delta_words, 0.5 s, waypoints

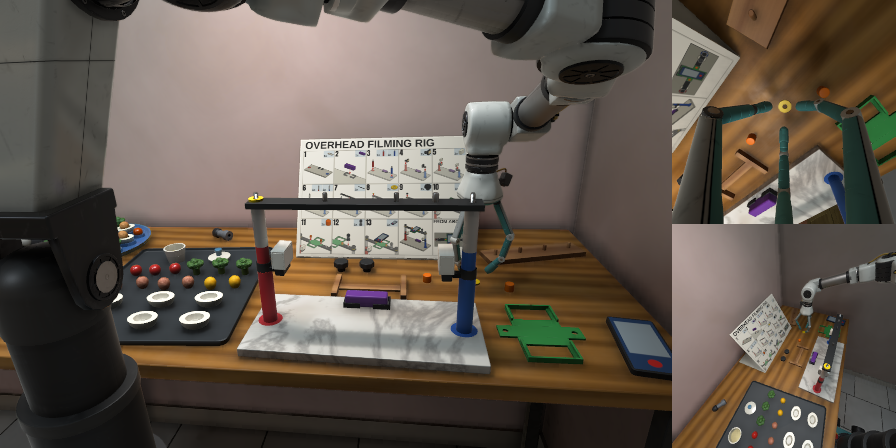R 267 412 808, 0 100 0, 9 0 -100, 42, tips 0 -27 199, 24 14 199, -24 14 199. Base. Camera 1253, -2 35 93, 100 5 0

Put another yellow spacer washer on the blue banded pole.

R right 2 down 30 near 1 close 16t500508500i493496500m508496500 B500500500
